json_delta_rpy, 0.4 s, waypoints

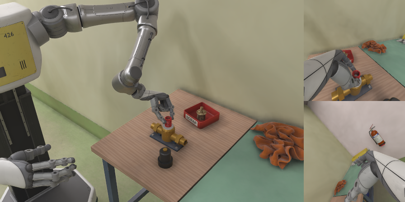R 677 -86 1130, -2 98 -18, 99 4 11, 104, tips 9 -10 133, 25 112 135, 7 113 135, -11 113 131. L 557 423 911, 60 -5 -79, -8 -100 0, 12, tips 15 -31 134, 16 -70 135, 7 -48 69, -11 -46 61. Base. Camera 1276 -285 1665, -63 55 -55, 67 74 -3

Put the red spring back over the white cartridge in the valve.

{"right": {"position": {"x": 0.1, "y": 0.1, "z": -0.1}}, "left": {"position": {"x": -0.5, "y": 0.1, "z": -0.2}, "rotation": {"roll": 0.2, "pitch": -0.4, "yaw": 1.0}, "grip": 0.11, "thumb": {"thumb_x": 0.1, "thumb_y": 0.6, "thumb_z": -0.1}, "index": {"index_x": -0.1, "index_y": 0.2, "index_z": -0.4}, "middle": {"middle_x": 0.0, "middle_y": -0.7, "middle_z": -0.6}, "ring": {"ring_x": 0.0, "ring_y": 0.2, "ring_z": 0.7}}}
